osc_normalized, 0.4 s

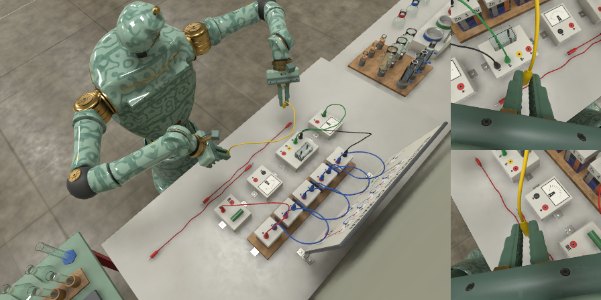R 537 -13 994, 25 57 -79, 92 -39 1, 10. L 529 290 987, 47 -38 -80, -67 -74 -3, 10. Base. Camera 968 -283 1854, -44 28 -85, 68 73 -11

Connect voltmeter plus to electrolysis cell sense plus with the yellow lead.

[0.152, 0.564, -0.130, 0.197, -0.079, -0.075, 0.99, 0.154, 0.325, -0.124, -0.162, -0.152, 0.151, 0.99, 0.000, 0.000, 0.000]
